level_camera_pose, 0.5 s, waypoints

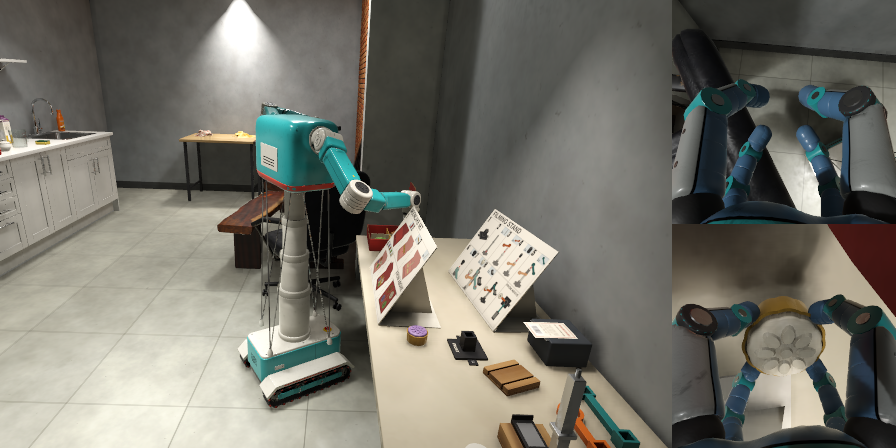R 340 643 1596, 15 99 1, 67 -9 -74, 53, tips 0 -33 123, 33 0 123, 0 34 122, -34 0 123. L 38 382 2383, 70 71 6, 57 -50 -66, 35, tips 0 24 123, 24 0 123, 0 -24 123, -24 0 123. Base. Camera 700, 1 32 95, 100 -3 0
R585661649515599501567491426053t500500500i500500500m500500500r500500500 L509596846570571506557450434035t500500500i500500500m500500500r500500500 B500500500

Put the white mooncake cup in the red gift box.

R576639646514599501567491426038t500520492i472500488m500471488r529500487
